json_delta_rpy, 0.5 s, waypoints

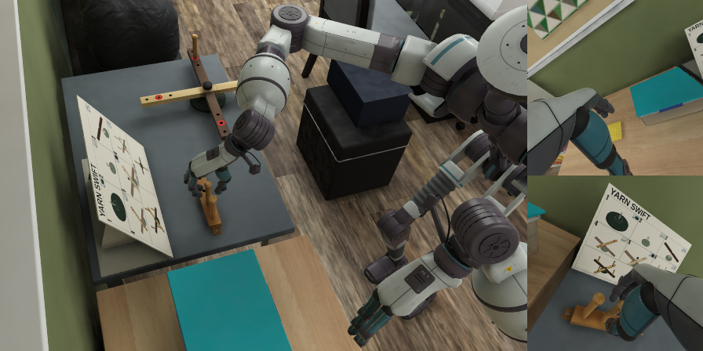R 807 -347 92, 0 0 -100, 86 -51 0, 32, tips 22 32 153, 34 85 154, 9 83 154. L 765 235 345, 0 0 -100, -100 0 0, 119, tips 22 14 152, 30 -130 154, 6 -130 154. Base. Camera 1218 364 1210, -40 -47 -78, -82 57 8

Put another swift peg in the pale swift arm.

{"right": {"position": {"x": 0.0, "y": 0.0, "z": 0.1}, "grip": 0.16, "thumb": {"thumb_x": -0.4, "thumb_y": 5.7, "thumb_z": 0.0}, "index": {"index_x": 0.0, "index_y": -5.9, "index_z": 0.0}, "middle": {"middle_x": 0.0, "middle_y": -9.8, "middle_z": 0.0}}}
